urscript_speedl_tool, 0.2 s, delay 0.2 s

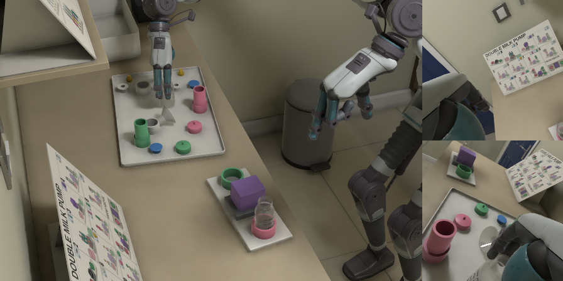R -157 1141 1657, 1 100 -2, -9 -2 -100, 64, tips 21 16 153, 34 100 155, 9 100 155. L 248 800 1023, 0 100 0, 87 0 50, 83, tips 22 14 152, 22 -126 154, 8 -54 93. Base. Camera 1213, -1 64 77, 100 1 0

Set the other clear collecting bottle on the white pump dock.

speedl(in_tool([0.000, 0.000, 0.000, 0.00, 0.00, 0.00]), a=5) # right
rq_move(136) # right
set_thumb([0.000, 0.031, 0.000]) # right
set_index([0.000, -0.026, 0.000]) # right
set_middle([0.000, -0.031, 0.000]) # right
speedl(in_tool([0.000, 0.000, 0.000, 0.00, 0.00, 0.00]), a=5) # left
rq_move(76) # left
set_thumb([0.000, 0.000, 0.000]) # left
set_index([0.000, 0.000, 0.000]) # left
set_middle([0.000, 0.000, 0.000]) # left
set_base([0.000, 0.000, 0.00])
